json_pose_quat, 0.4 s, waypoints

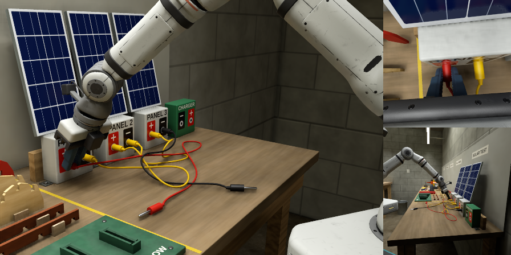R 556 502 51, 39 27 -88, 55 -84 -1, 15. Camera -331 595 375, 88 -39 -26, -39 -92 3
{"arm": {"position": [0.556, 0.502, 0.051], "rotation": [0.074, -0.929, -0.277, -0.234], "gripper": 0.015}}

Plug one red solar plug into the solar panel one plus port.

{"arm": {"position": [0.554, 0.500, 0.052], "rotation": [0.070, -0.929, -0.274, -0.237], "gripper": 0.030}}
